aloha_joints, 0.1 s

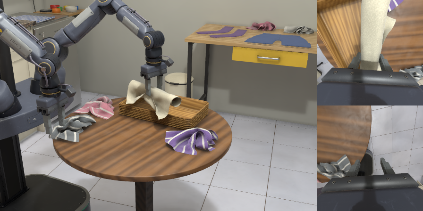R joints -8 22 -4 116 -26 46 20, 399 -200 132, 0 0 -100, 5 -100 0, 62. L joints 17 42 24 80 -40 67 -1, 550 257 136, 0 1 -100, -34 -94 0, 53. Torso joints 439. Camera 1275 -1134 731, -42 82 -39, 89 45 0
[0.294, 0.734, 0.411, 1.392, -0.690, 1.170, -0.014, 0.48, -0.148, 0.393, -0.071, 2.016, -0.449, 0.811, 0.353, 0.56, 0.439]

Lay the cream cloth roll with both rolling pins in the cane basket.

[0.332, 0.734, 0.384, 1.358, -0.670, 1.160, 0.016, 0.43, -0.148, 0.393, -0.071, 2.017, -0.449, 0.811, 0.354, 0.56, 0.439]
